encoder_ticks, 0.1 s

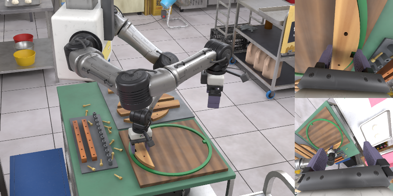R joints 97 55 -87 98 95 -98 44, 533 -320 1281, 0 0 -100, 0 -100 0, 94. L joints 58 -8 -114 92 57 -75 44, 255 -145 893, 0 0 -100, -92 -38 0, 56. Torso joints 595. Base. Camera 413 -1538 1982, -8 86 -51, 99 10 1
3155,2670,1057,3167,3134,932,2550,94,2705,1955,752,3090,2692,1195,2543,56,595,0,0,2048

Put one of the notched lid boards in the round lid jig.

3155,2670,1057,3166,3134,932,2550,94,2698,1954,748,3079,2686,1202,2539,46,595,0,0,2048
